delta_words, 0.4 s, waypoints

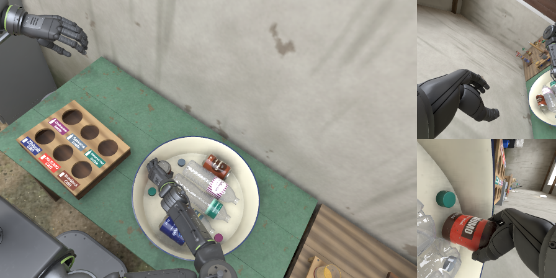R 14 1027 436, 28 63 72, -93 0 36, 60, tips 13 5 105, 17 81 107, 3 75 105, -10 75 102, -23 76 91. L -231 580 545, 61 79 12, -79 58 20, 45, tips 12 -11 104, 18 -68 105, 3 -68 105, -10 -69 102, -23 -70 91. Base. Camera 1119, 16 86 49, 98 -18 0

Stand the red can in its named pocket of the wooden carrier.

R left 10 up 60 tipnear 1 close 15t500509500i500500500m500493500r500500500l500501499 L right 0 close 1t500500500i500499500m500500500r500500500l500500500 B500500500
